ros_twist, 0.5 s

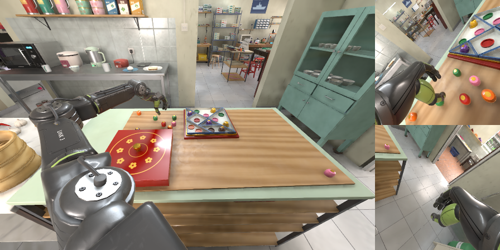R 288 -445 230, 0 0 -100, 97 -25 0, 15, tips 15 32 125, 21 62 125, 4 62 125, -12 62 122, -27 64 109. L 435 646 82, 12 4 -99, -94 -31 -13, 38, tips 15 -20 125, 24 -74 125, 6 -73 125, -10 -41 66, -21 -39 59. Base. Head 46 37. Camera 80 63 477, 56 57 -60, 71 -70 0

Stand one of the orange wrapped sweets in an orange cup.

right_twist: {linear: {x: 0.000, y: 0.000, z: 0.000}, angular: {x: 0.00, y: 0.00, z: 0.00}}
right_gripper: {position: 0.015}
right_thumb: {thumb_x: 0.000, thumb_y: 0.000, thumb_z: 0.000}
right_index: {index_x: 0.000, index_y: 0.000, index_z: 0.000}
right_middle: {middle_x: 0.000, middle_y: 0.000, middle_z: 0.000}
right_ring: {ring_x: 0.000, ring_y: 0.000, ring_z: 0.000}
right_little: {little_x: 0.000, little_y: 0.000, little_z: 0.000}
left_twist: {linear: {x: -0.110, y: 0.234, z: -0.001}, angular: {x: -0.10, y: 0.14, z: 1.07}}
left_gripper: {position: 0.038}
left_thumb: {thumb_x: 0.000, thumb_y: 0.000, thumb_z: 0.000}
left_index: {index_x: 0.000, index_y: 0.000, index_z: 0.000}
left_middle: {middle_x: 0.000, middle_y: 0.000, middle_z: 0.000}
left_ring: {ring_x: 0.000, ring_y: 0.000, ring_z: 0.000}
left_little: {little_x: 0.000, little_y: 0.000, little_z: 0.000}
cmd_vel: {linear: {x: 0.000, y: 0.000}, angular: {z: 0.000}}
head: {pan: 0.00, tilt: 0.00}
